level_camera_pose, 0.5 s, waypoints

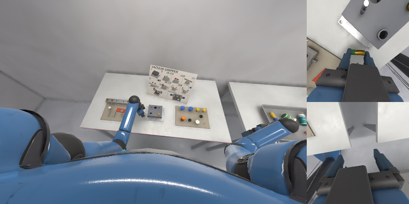R 689 744 168, 0 100 0, 99 0 -10, 94. L -101 835 379, 14 99 1, 43 -5 -90, 41. Base. Head 6 59. Camera 894, 0 86 51, 100 0 0
R672686292500600500599500490094 L475709345514599501543495410041 B500500500 E500500

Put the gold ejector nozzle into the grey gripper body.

L470709336507600501581495441031
